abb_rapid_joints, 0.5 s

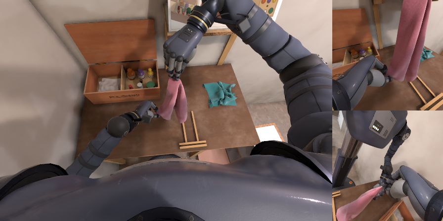R joints 64 36 -55 102 123 -91 -65, 386 -65 432, -18 22 -96, -64 71 28, 0, tips 15 37 125, 24 49 125, 7 49 126, -10 43 56, -22 42 51. L joints -7 26 -39 126 10 -52 53, 359 6 196, -2 -56 -83, -99 11 -5, 0, tips 14 -39 125, 24 -48 125, 6 -50 126, -10 -43 56, -22 -42 51. Torso joints 895. Base. Head -6 66. Camera 110 -6 783, 41 -4 -91, -10 -100 0
T_ROB_R: MoveAbsJ [63.7,35.7,-55.4,102.4,122.8,-91.3,-64.7], vmax, fine, tool0;
T_ROB_R: g_MoveTo 0.0;
T_ROB_R: Set_thumb [15.0,36.9,125.3];
T_ROB_R: Set_index [23.7,48.9,125.1];
T_ROB_R: Set_middle [6.9,48.9,126.2];
T_ROB_R: Set_ring [-9.9,42.9,56.0];
T_ROB_R: Set_little [-21.8,41.7,50.8];
T_ROB_L: MoveAbsJ [-7.2,26.2,-38.7,125.9,10.2,-52.2,53.1], vmax, fine, tool0;
T_ROB_L: g_MoveTo 0.0;
T_ROB_L: Set_thumb [14.3,-39.4,125.2];
T_ROB_L: Set_index [24.4,-48.4,125.1];
T_ROB_L: Set_middle [6.2,-49.8,125.8];
T_ROB_L: Set_ring [-9.7,-43.1,55.6];
T_ROB_L: Set_little [-22.1,-42.0,51.1];
Set_torso [894.8];
Set_base [0.0,0.0,0.0];
Set_head [-5.7,65.8];

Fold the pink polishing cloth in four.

T_ROB_R: MoveAbsJ [63.7,35.8,-55.4,102.5,122.8,-91.3,-64.7], vmax, fine, tool0;
T_ROB_R: Set_thumb [15.6,50.4,120.8];
T_ROB_R: Set_index [22.4,45.0,123.6];
T_ROB_R: Set_middle [5.7,41.7,122.4];
T_ROB_R: Set_ring [-10.1,42.5,55.9];
T_ROB_R: Set_little [-21.2,40.9,51.4];
T_ROB_L: MoveAbsJ [-7.3,26.5,-38.6,128.1,5.9,-55.9,54.3], vmax, fine, tool0;
T_ROB_L: Set_thumb [16.9,-57.7,118.7];
T_ROB_L: Set_index [21.6,-40.8,122.8];
T_ROB_L: Set_middle [5.4,-41.7,121.6];
T_ROB_L: Set_ring [-9.8,-43.4,55.4];
T_ROB_L: Set_little [-21.6,-41.2,51.3];
